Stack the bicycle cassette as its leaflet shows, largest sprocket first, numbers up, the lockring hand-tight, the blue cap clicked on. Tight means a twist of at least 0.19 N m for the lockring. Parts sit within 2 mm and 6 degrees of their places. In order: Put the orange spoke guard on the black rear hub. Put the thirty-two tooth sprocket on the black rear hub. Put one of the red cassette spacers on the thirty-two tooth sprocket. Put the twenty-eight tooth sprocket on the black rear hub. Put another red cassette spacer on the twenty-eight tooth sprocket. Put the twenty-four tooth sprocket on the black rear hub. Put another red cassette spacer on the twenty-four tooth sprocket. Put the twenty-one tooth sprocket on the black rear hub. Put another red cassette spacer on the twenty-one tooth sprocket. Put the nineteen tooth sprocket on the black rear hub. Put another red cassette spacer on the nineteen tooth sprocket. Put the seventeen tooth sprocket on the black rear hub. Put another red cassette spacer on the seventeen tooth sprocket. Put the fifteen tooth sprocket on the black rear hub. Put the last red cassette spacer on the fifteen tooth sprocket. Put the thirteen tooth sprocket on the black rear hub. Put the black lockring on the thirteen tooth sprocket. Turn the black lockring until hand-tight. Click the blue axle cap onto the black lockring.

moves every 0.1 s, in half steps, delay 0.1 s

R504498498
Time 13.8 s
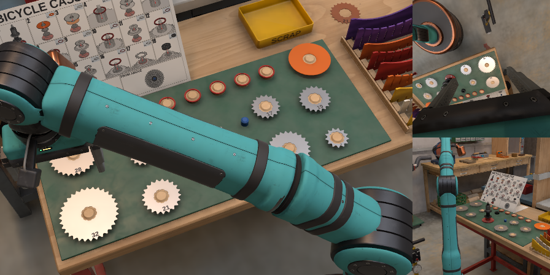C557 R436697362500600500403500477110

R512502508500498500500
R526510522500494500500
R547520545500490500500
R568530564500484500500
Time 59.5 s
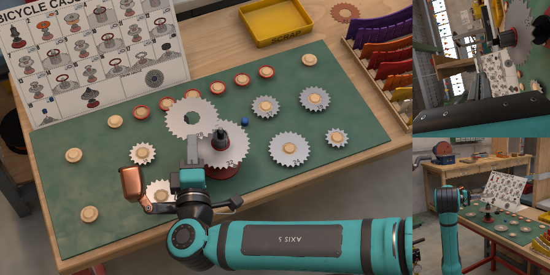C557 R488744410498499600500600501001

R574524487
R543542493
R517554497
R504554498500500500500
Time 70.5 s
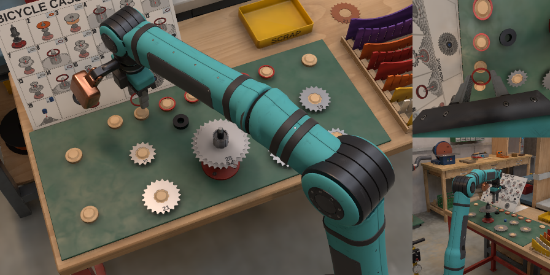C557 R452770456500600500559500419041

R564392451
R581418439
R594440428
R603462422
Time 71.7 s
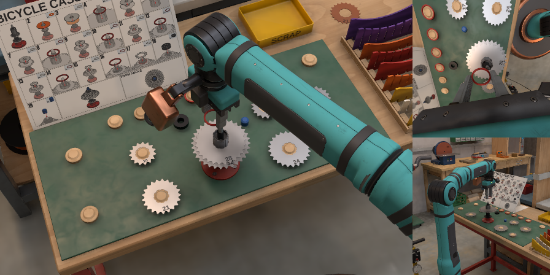C557 R498746421500600500559500419041

R506556494
R501536498
R501516498
hold
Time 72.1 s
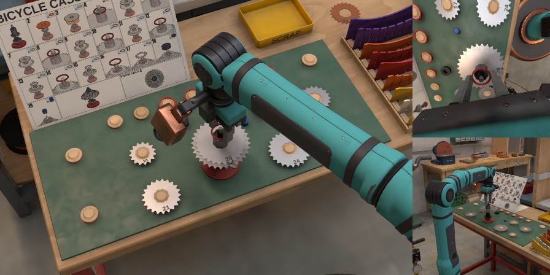C557 R500756420500600500559500419041

hold
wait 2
R501500498
R501504498
R501506498
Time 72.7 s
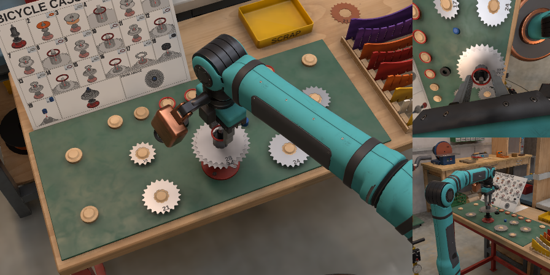C557 R500757420500600500559500419041

R501504498
R501504498
hold
R501506498
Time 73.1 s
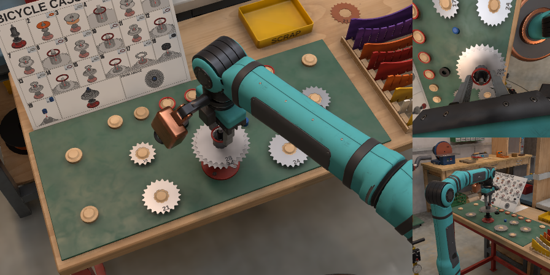C557 R500758420500600500559500419041

R501508498
R501510498
R501510498
R502512497
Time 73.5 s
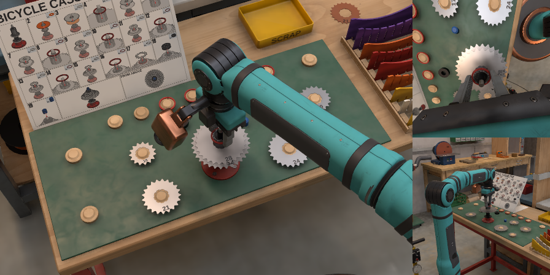C557 R500760420500600500559500419041

R501512498
R503512499502500501500
R503510499
R501510498
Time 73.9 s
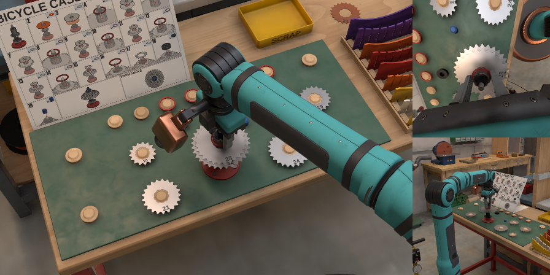C557 R500762420500600500559500419041

R501510498
hold
hold
hold
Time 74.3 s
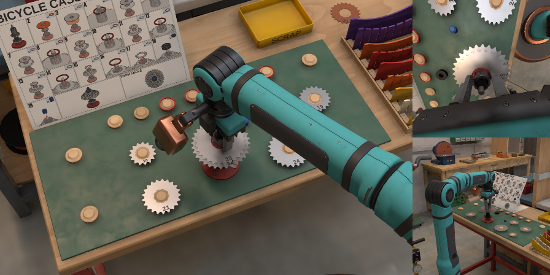C557 R500764420500600500559500419041

R502498497500500500515
hold
R501498498
hold
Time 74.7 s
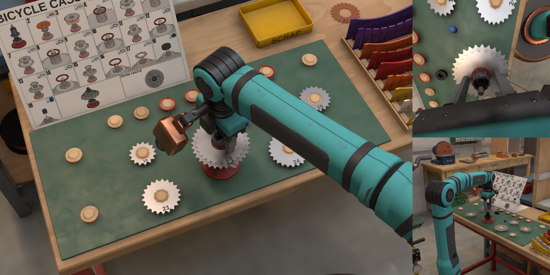C557 R500764420500600500559500419056

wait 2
R501476498
R504452498
R508424498
R519416501500496500515
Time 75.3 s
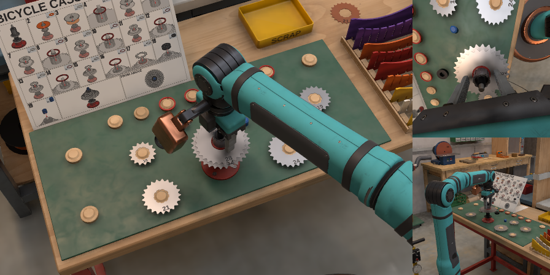C557 R500759420500600500559500419056

R549444506500478500500
R580486513500456500527
R604520517500440500500
R612536517500438500514
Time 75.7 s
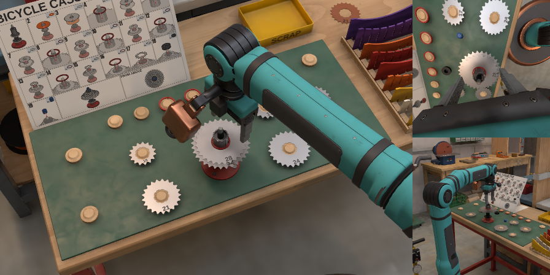C557 R507751421500600500568500427084

R613544518501438498500
R612550517501438498512
R601560514501440498500
R588572513501446498500
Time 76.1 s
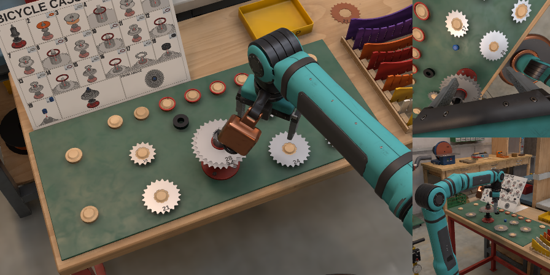C557 R529760425499600500593501464110

R564582509499464497500
R543586507499482497500
R524578504
R512564501
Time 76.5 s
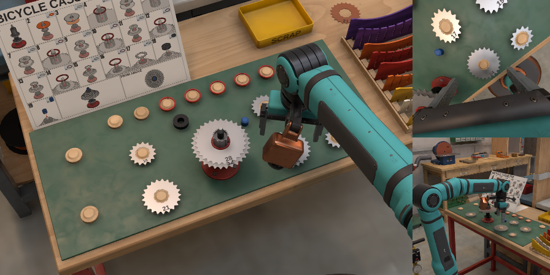C557 R540773427499600499599501484110

R504542498
R502528497
hold
R501504498
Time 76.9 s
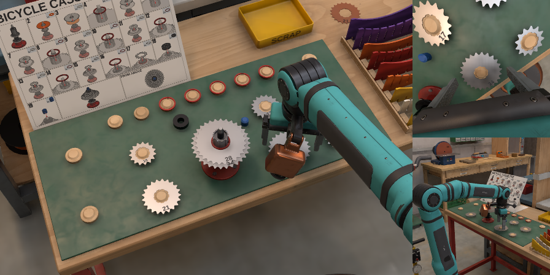C557 R541782427500600500599500484110

hold
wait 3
R499500497
hold
hold
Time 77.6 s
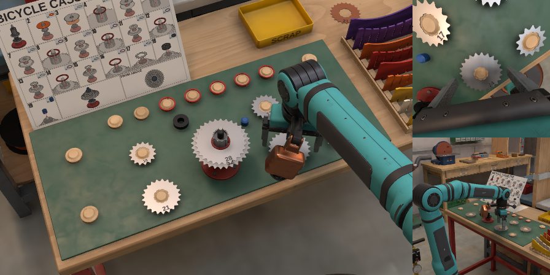C557 R541783427500600500599500484110

hold
R500508500
R500518500
R501520498
R501514498
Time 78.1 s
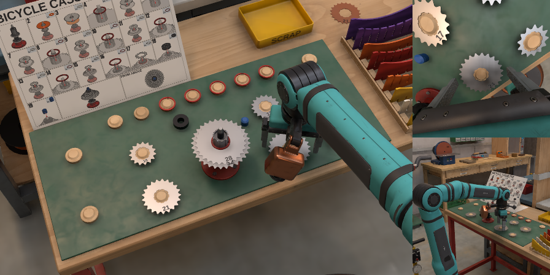C557 R541785427500600499599500484110

hold
hold
hold
R499498497503500499460
